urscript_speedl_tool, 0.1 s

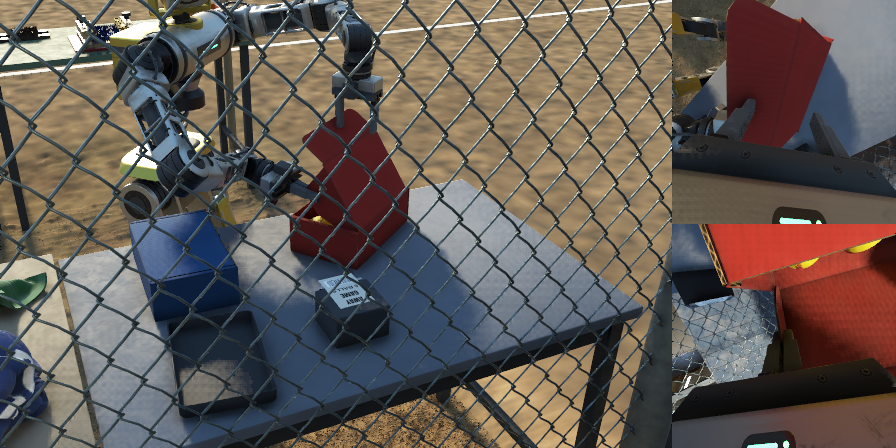R -43 765 1560, 85 15 -50, 51 -1 86, 2. L 52 637 1681, 0 100 0, 87 0 -48, 77. Base. Camera 926, 0 47 88, 100 0 0

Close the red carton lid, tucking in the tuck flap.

speedl(in_tool([0.000, 0.000, 0.000, 0.00, 0.00, 0.00]), a=5) # right
rq_move(255) # right
speedl(in_tool([-0.003, -0.050, 0.126, 0.00, 0.07, -0.04]), a=5) # left
rq_move(69) # left
set_base([0.000, 0.000, 0.00])
